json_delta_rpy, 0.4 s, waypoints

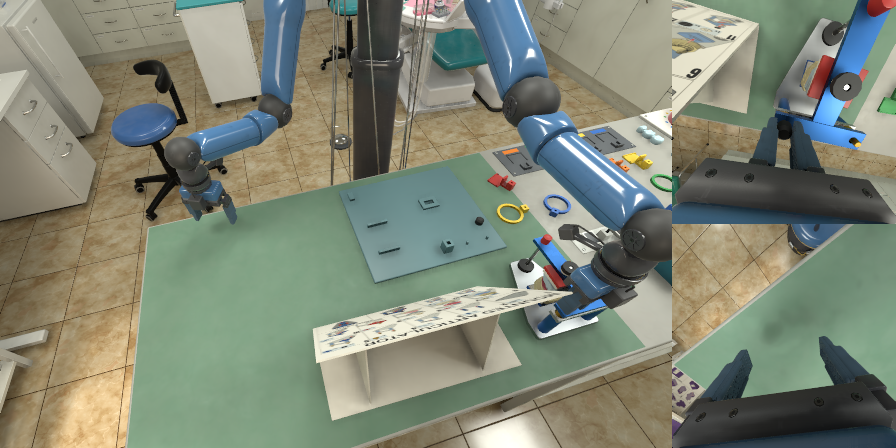R 492 -396 66, 0 0 -100, 0 100 0, 94. L 678 444 145, 0 0 -100, -45 89 0, 21. Base. Camera 1016 54 761, -61 -13 -79, -15 99 -4

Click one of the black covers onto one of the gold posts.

{"right": {"position": {"x": -0.2, "y": 0.1, "z": 0.1}}, "left": {"position": {"x": -0.2, "y": -0.8, "z": -4.7}, "rotation": {"roll": 0.1, "pitch": 0.0, "yaw": 0.0}, "grip": 0.13}, "base": {"forward": 0.1, "left": -0.1, "turn_left": 0.0}}
